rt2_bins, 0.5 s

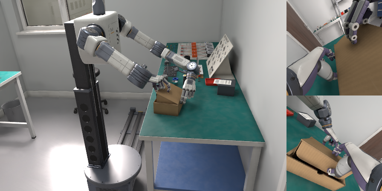R 420 -17 113, 38 -3 -92, 92 -8 38, 53, tips 15 12 124, 24 80 126, 7 80 125, -10 40 66, -21 39 60. L 542 -16 55, -20 -24 -95, -6 97 -23, 51, tips 14 -14 125, 24 -80 126, 6 -80 125, -10 -41 66, -22 -39 60. Base. Camera 665 -1367 764, -24 86 -44, 97 24 -6

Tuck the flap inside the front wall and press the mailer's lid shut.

0 123 129 124 125 110 128 160 128 129 128 128 128 128 128 128 128 128 128 128 128 128 128 128 128 128 128 128 128 118 129 129 128 128 128 127 128 128 128 128 128 128 128 128 128 128 128 128
